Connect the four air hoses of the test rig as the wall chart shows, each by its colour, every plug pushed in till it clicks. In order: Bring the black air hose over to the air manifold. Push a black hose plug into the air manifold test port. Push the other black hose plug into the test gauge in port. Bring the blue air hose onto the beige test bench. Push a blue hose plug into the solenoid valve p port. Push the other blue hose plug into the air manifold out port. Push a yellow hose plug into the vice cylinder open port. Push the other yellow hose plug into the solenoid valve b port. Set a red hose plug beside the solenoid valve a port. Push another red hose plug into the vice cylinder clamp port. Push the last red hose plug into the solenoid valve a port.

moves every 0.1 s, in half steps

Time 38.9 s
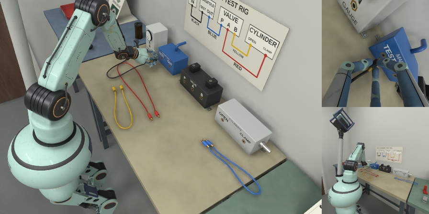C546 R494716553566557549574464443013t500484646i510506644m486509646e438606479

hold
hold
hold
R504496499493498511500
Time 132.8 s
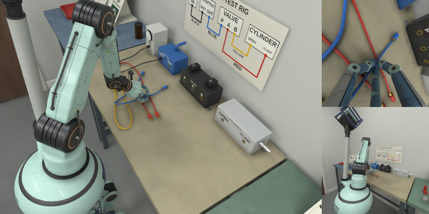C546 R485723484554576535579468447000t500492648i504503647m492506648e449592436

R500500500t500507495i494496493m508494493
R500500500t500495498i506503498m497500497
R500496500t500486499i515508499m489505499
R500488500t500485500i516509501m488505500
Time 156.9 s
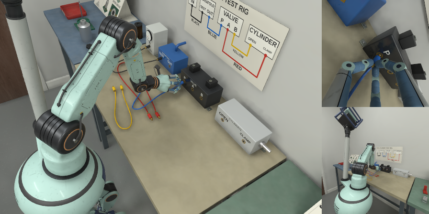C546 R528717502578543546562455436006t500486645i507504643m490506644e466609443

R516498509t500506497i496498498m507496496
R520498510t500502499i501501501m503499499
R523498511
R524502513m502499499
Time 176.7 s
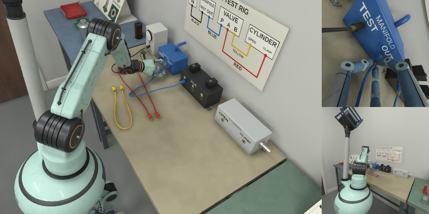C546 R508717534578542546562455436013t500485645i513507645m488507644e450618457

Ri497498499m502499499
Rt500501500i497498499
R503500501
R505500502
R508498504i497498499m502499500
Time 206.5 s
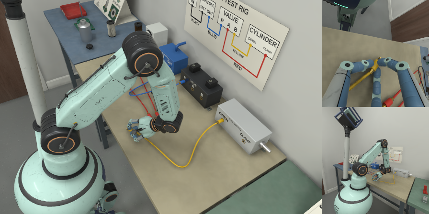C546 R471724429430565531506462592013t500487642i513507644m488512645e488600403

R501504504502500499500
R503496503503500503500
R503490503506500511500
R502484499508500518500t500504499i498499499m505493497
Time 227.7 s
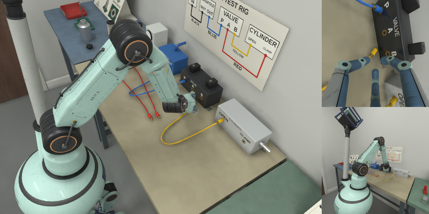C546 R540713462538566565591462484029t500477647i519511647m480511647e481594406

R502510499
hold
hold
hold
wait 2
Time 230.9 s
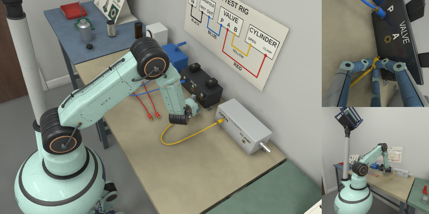C546 R544723472535549580589456488010t500484645i507504642m488509645e494611410

R496496495516500492500t500507497i499499500m505492496
R494490496513500494500t500505497m503493497
R494486496508500497500t500502499i502501501m501495499
R497488497t500503499i502501501m501494499
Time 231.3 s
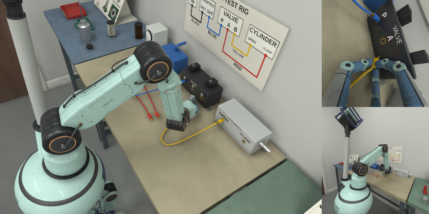C546 R543721471537540584587454483010t500484645i507504643m487508645e495613410

R497494499t500505498i501500500m503494498
R498498501t500503498i501501500m502496498
hold
Rt500503499i501501501
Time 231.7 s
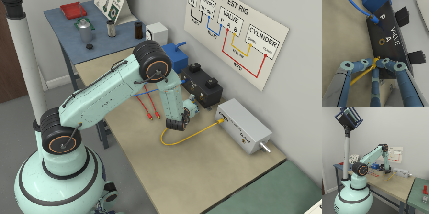C546 R543720471537539584587454483012t500484645i509505643m486508646e495612409

hold
R500498500499500498500
R498496501495506498500
R496494499490514495500t500504498i499499499m504496498
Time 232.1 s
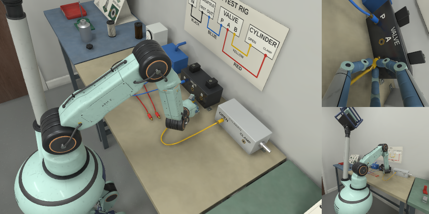C546 R543719471539540583587453482013t500484646i509506644m485508646e494611410

R494492500485522494500
R494492500481524494500
R494492500478526493500t500505498i498499499m505494497
R494492502478528493500t500506498i497498499m506493497
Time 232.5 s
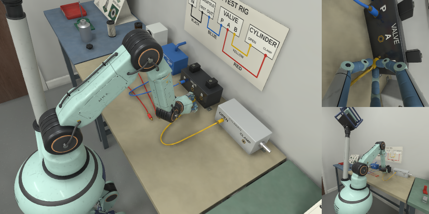C546 R542718470554548569580446475011t500485645i508505643m486508646e487604415

R497492503480528492500t500507497i496498498m507493496
R497494503480528492500t500508497i495498498m509492495
R499494503478528493500t500509496i495497497m510491494
R499494503478528493500m511491493
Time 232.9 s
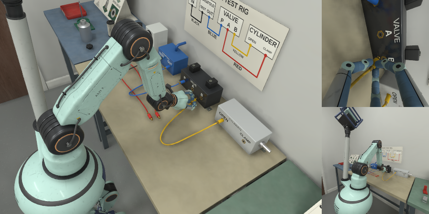C546 R542717470569553549571437469009t500485645i506504642m486509646e478600421

R501496504480528492500
R502496506480528492500i497498498m511490493
R504498505481528494500
R504500505481524494500
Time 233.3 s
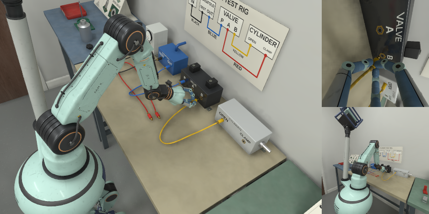C546 R543716470580555526560428465008t500485645i506503642m487509646e473601428

R503500503485518494500
R503500501490514497500
R503500501495508498500t500506497i502502502m506492496
R501500502497504499500
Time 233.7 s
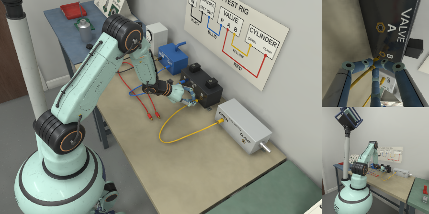C546 R544716470583554513555424465008t500485645i506503642m487509646e471603432

hold
hold
Ri499499499
hold
hold
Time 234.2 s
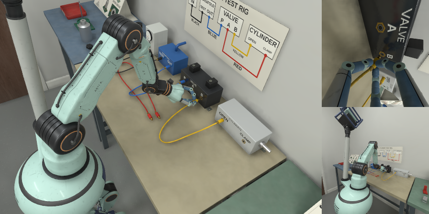C546 R544716470583554512554423465010t500485645i508504643m487509646e471603433

hold
hold
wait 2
R508498504
R515496507499502498500
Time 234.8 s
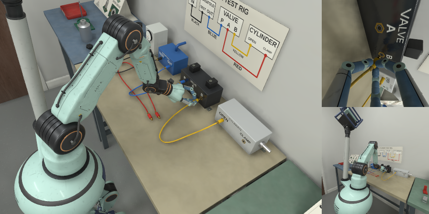C546 R545716471584554512554423465010t500485645i508504643m487509646e471603433

hold
hold
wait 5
Ri500500501m507492495
hold
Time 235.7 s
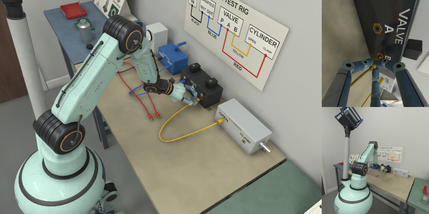C546 R546715471584553511553423465010t500485645i508504644m487509646e471603433

hold
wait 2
Ri499499499
hold
hold
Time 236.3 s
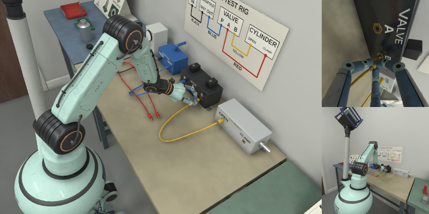C546 R546715471584553511553423465010t500485645i508504644m487509646e471603433

R503500501
R505500502
R505500502
R504502501
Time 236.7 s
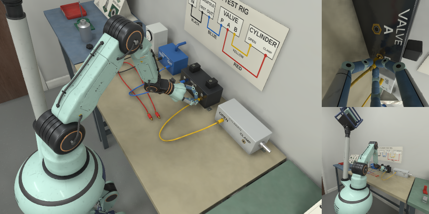C546 R547715471584553511553423465010t500485645i508504644m487509646e472604433

R506502500
R506500500
R507498502t500508496i497499499m508492495
R506498504t500506497i498500499m507493496
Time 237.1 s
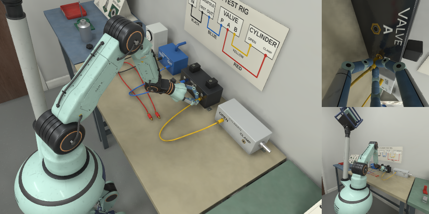C546 R548715472584553511553423465010t500485645i508504644m487508646e472604433

R506496506t500507497i497499499m508492495
R506496506t500508496i496498498m510491494
R506498506t500509495i495498497m511491493
R506502504i496498498
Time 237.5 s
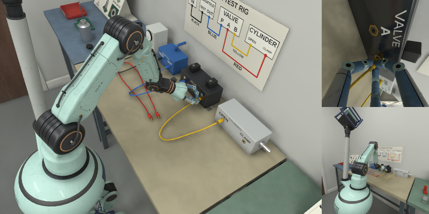C546 R548715472584553511553423465009t500486645i507504643m487508646e472604433

R507502502
Rt500509496
R507500502
R508500504
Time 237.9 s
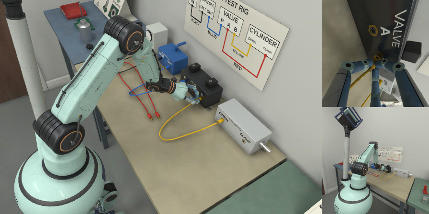C546 R549715472584553511553423465008t500485645i506503642m487508645e472604433

hold
Ri499499500
hold
hold
Rt500509496i499500500m510492494
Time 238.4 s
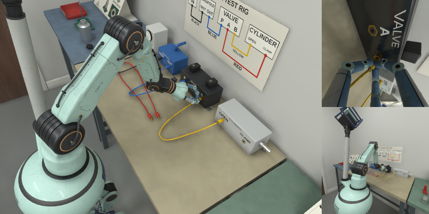C546 R549715473584553511553423465008t500485645i506503642m488508645e472604433

Rt500504498m504496498
Rt500499500i501500500m499500500
Rt500498500i502501500m496501501
Rt500498500
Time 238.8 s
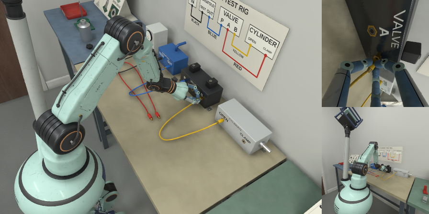C546 R549715473584553511553423465009t500484645i506503642m488509645e472604433

hold
Rm499500500
R498500501502500499500
R497500499504498499500
R493502492508492493500
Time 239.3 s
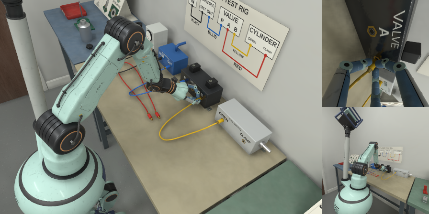C546 R549715473584553512553423464013t500483645i507503642m485509645e473604433

R488506485514488487500
R485512482520484485500
R486516479520482485500t500501500
R490514484516488490500
